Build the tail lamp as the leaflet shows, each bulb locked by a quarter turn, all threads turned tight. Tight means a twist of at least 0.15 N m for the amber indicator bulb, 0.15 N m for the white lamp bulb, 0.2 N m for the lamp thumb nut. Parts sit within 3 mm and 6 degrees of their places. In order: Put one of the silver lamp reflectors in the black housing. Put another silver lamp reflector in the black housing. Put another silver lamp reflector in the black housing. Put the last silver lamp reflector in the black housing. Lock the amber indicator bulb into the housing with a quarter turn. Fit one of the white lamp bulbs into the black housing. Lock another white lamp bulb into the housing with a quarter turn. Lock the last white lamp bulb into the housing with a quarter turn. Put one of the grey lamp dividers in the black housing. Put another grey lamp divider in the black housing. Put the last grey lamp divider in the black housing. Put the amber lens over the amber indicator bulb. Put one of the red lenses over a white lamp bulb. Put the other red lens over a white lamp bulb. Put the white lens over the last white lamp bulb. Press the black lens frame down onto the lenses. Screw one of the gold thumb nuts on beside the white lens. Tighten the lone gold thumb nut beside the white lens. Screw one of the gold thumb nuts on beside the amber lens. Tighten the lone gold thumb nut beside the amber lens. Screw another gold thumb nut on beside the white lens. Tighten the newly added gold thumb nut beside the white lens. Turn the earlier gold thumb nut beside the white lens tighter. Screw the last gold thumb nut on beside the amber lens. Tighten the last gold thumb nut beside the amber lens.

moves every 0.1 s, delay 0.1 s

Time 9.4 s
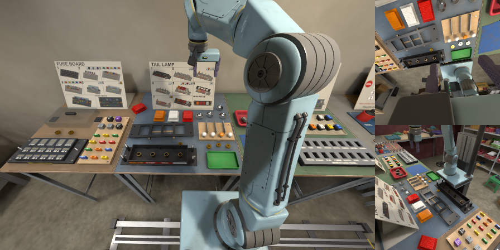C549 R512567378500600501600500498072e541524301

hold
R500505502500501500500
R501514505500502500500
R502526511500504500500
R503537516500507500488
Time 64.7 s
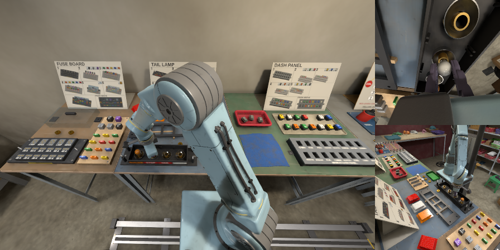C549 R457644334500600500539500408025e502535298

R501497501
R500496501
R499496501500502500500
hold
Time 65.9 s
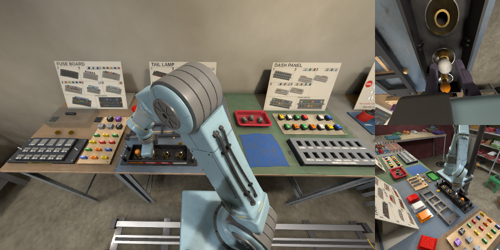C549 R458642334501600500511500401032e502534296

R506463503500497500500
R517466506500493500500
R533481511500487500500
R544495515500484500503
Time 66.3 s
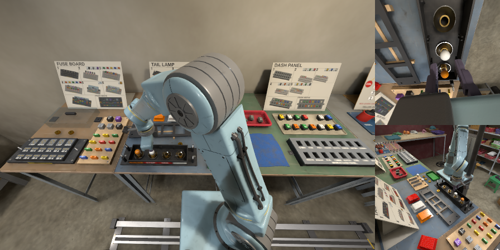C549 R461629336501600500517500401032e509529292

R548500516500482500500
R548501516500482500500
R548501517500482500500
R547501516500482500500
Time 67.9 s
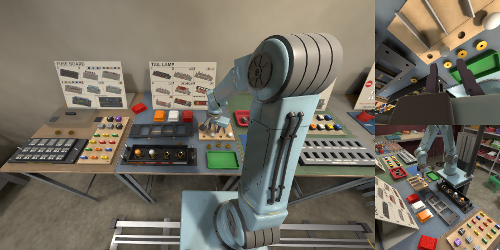C549 R534634360500600499590500457035e543525303

hold
hold
R501508501
R502517503
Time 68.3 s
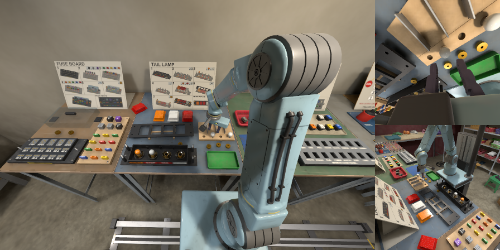C549 R534634360500600500590500457035e543525303

R502522503
R502521501
R502516499
R503511499500500500479
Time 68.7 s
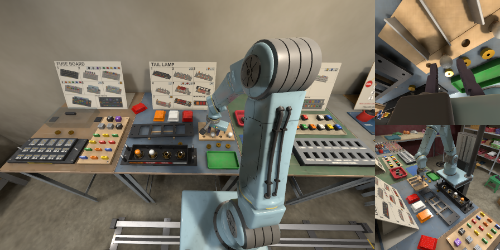C549 R534642361500600500590500457035e542528310

R502506499
hold
hold
hold
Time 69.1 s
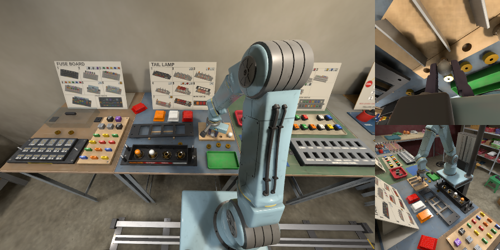C549 R535646361500600500590500457025e542530312

R500500500
R500499500
R500491500
R500480500
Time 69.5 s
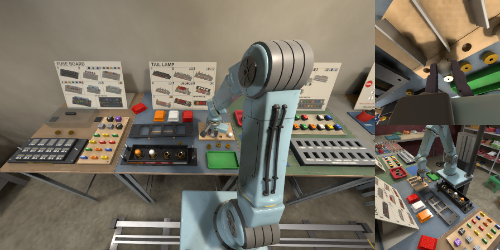C549 R535645361500600500590500457024e542529312

R499466500
R496458498500498500500
R484460491500492500500
R471470485500487500500
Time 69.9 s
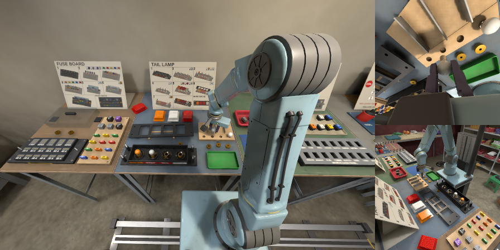C549 R535632360500600500591500458024e543524302

R462485481499482500500
R457495478499479500500
R455500477500478500500
R454500476500479501500
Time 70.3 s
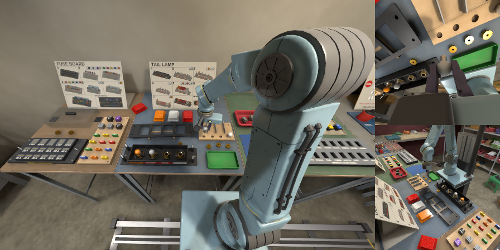C549 R519624353500600500598500483024e540521293

R454500476500479501500
R456500477500479500500
R456500476500478500500
R455500476500479500500
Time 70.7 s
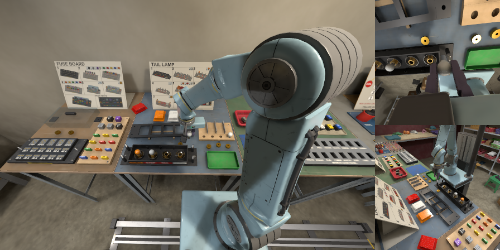C549 R499624342500600500599500515024e535521291

R456500477500479500500
R457502478500479500500
R465511482499484501500
R475520487499489501500
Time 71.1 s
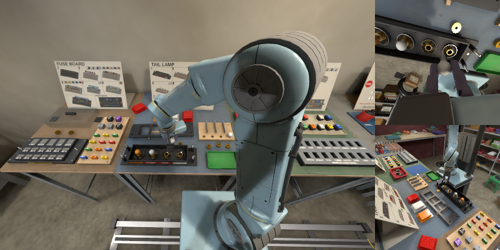C549 R480624332501600500589499546024e529522291

R487523494500494500500
R496520498
R500512500
hold
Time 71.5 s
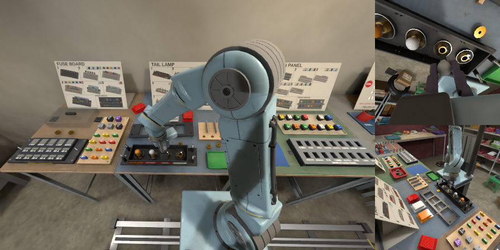C549 R473633329500600500583500555024e522526297

hold
hold
R500505500
R500511500
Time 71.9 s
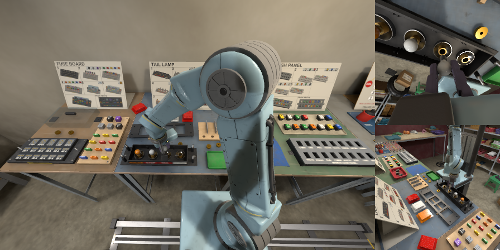C549 R473634329500600500584500555024e522526297

R500513500
R501512500
R501511501
R500511500
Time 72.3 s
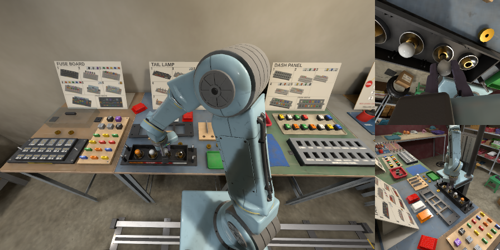C549 R473640329500600500584500555024e520528300

R500510500
R500509500500504500500
R499505502500522500500
R499501504500543500500
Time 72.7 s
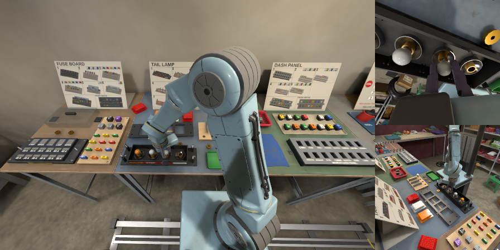C549 R473643329500600500587500549024e517530302

R499501506500552500500
R500501506500554499500
R501501506500555499500
R502501505500554500500e492501494
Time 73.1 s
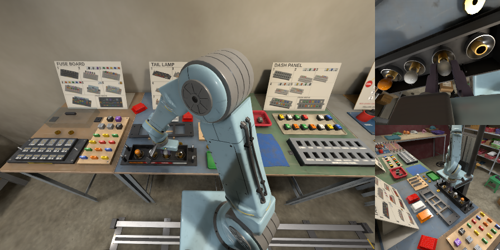C549 R473644331500600500597500474024e513530298

R503501505500554499500e492501494
R504501504500554499500
R504501503500554500500
R504500502500552500500
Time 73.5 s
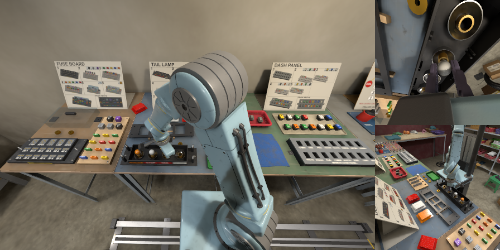C549 R474644333500600500548500413025e510530295

R503499501500533500500
R501497501500512500500
hold
R500497501500502500500
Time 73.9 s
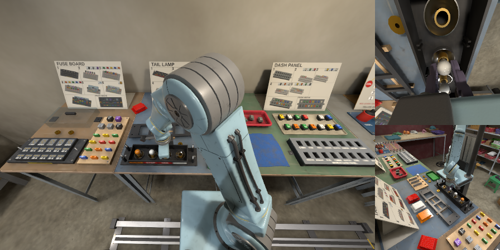C549 R475644333500600500513500401024e508530292

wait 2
R500497501500501500510
R500497501500501500508
hold
R500499500
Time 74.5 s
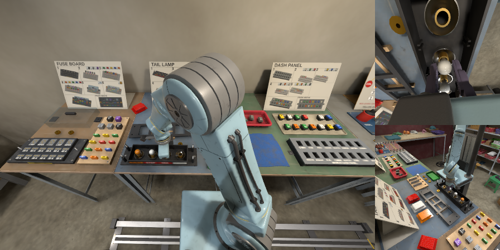C549 R475643334500600500512500401032e508529292

R500496500
R500490502
R500481502
R500470501
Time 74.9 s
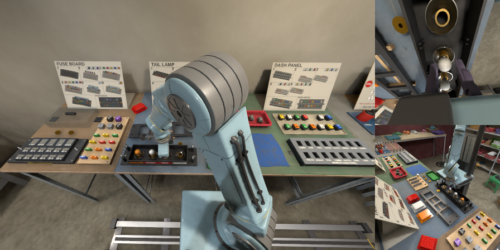C549 R475641334500600500512500401032e509529291

R500468500
R500475500
R500486500
R500494500
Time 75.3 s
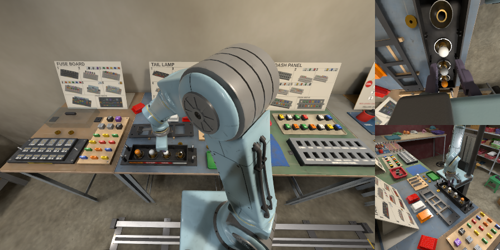C549 R475629334500600500512500401032e515525286

hold
hold
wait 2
R500499500
Re504505498
